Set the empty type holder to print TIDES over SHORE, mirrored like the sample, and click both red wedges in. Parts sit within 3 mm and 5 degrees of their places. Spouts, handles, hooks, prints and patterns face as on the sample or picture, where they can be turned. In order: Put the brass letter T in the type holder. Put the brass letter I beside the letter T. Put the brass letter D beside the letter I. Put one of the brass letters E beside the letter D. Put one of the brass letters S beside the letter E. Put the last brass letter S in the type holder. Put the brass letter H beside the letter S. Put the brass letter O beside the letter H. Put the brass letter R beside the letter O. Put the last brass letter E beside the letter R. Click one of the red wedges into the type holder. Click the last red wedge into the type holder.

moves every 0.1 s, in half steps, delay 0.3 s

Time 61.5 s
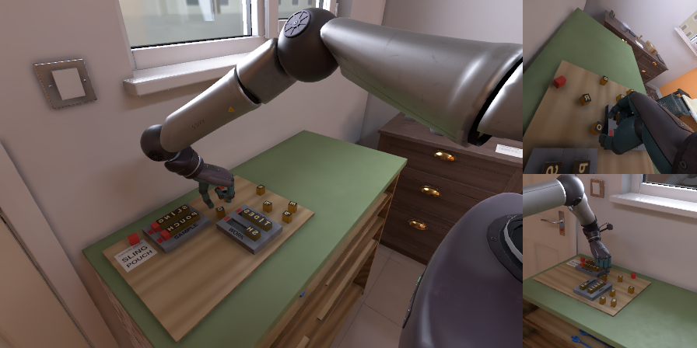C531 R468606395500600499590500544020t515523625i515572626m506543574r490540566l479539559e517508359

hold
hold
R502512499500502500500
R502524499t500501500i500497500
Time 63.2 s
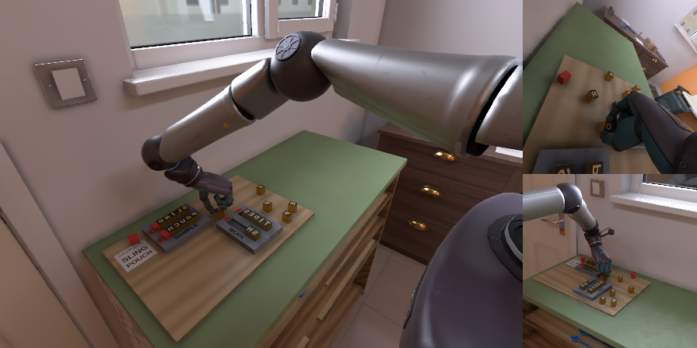C531 R467613396500600500591500542009t515529624i515563626m506543574r490540566l479539559e514515357

R515464487500494500500m500500497r500500497
R529444472500486500500m500500497r500500497l500500498
R542434455500476500500m500500497r500500497l500500498
R559446441500466500500
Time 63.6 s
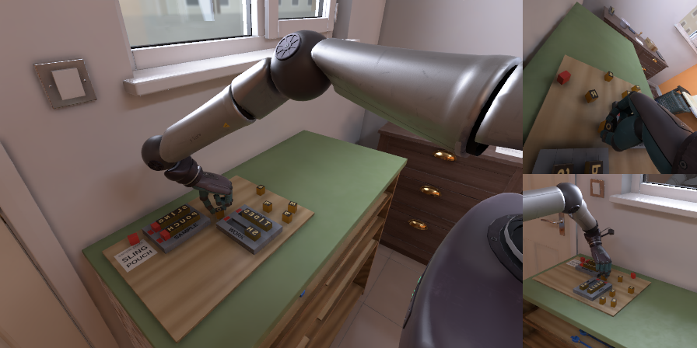C531 R467612396500600500590500543008t515530624i516562625m506544570r490540562l479539556e514514358

R569466428500460500500m500500497r500501497l500501498
R571486425500460500500e554430511
R566494431499462498500m500500497
R551498444497472500500m500501498r499501499l500501499
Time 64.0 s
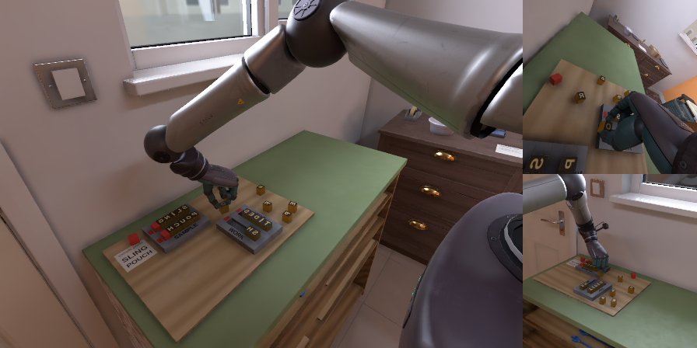C531 R472603390500600500585500553008t515530624i516562625m506544567r490540559l479540553e521500360

R537498462499480498500
R521500478
R510502490r500502499
R503504498
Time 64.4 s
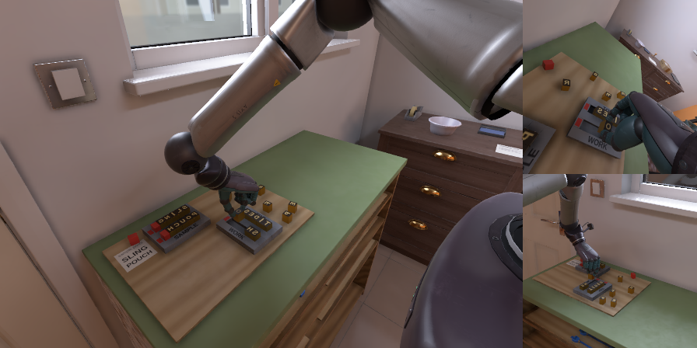C531 R484601378500600500571500571008t515530624i516562625m506544563r490541557l478541551e530489362

R503506500
R503506500
hold
R502502499
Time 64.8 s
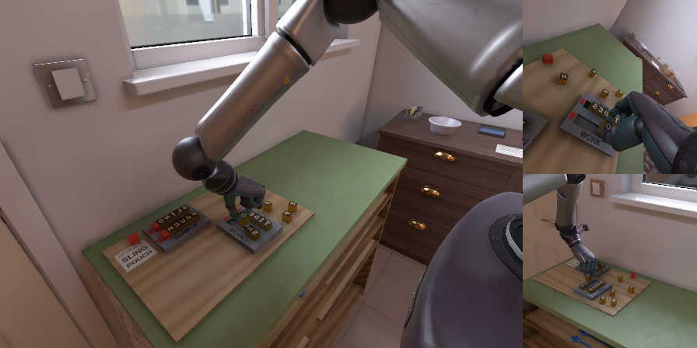C531 R485602376500600500569500573008t515530624i516562625m506545563r490543556l478542551e530488362

hold
Rt503517494
hold
hold
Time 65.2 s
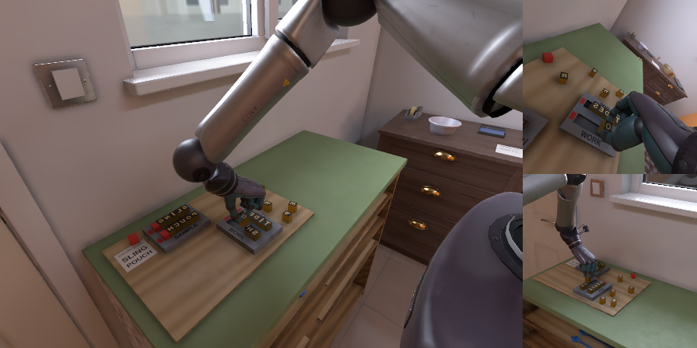C531 R485603376500600500569500573008t515530624i516562625m506545563r490543556l478542551e530489362

R503506500500502500500
R502516503502504499500
R504524502
R504528499
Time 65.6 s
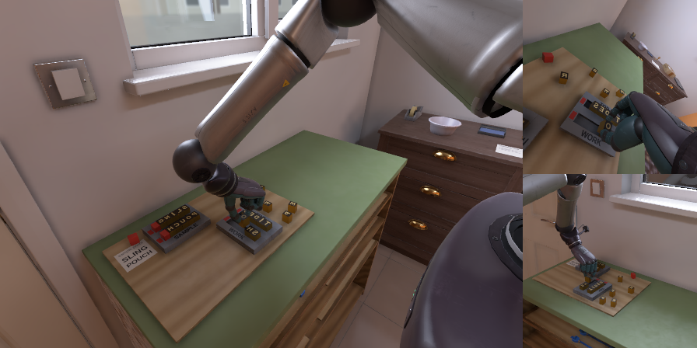C531 R485603376500600500569500573008t516531624i516562626m506545563r490543556l478542551e530489362

R505528497
R505526497
R505520497
R504514499
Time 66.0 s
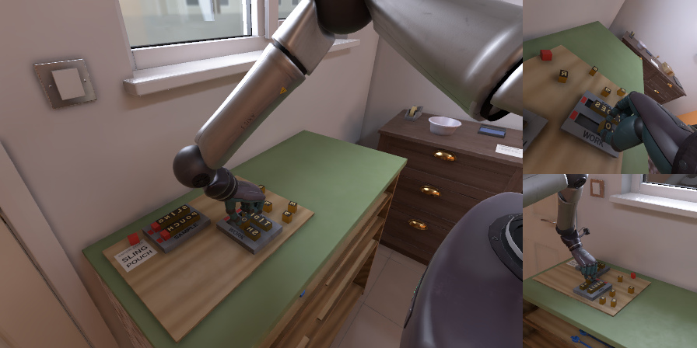C531 R485606377501600501570499571008t516531624i516562626m506545563r490543556l478542551e528492362

hold
hold
hold
Rt501512497i501488496
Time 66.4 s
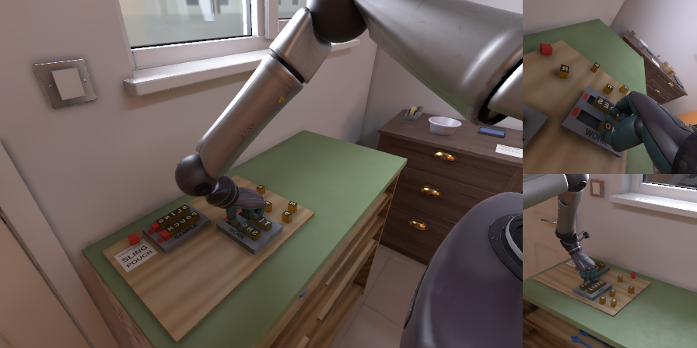C531 R486610376501600501570499572008t516531624i516562625m506545563r490543556l478542551e527495362

Rt500504499i500496499
Rt500499500i500501500
R503496498t500497500i500503500
R503486498498500501500t500497500i500504500
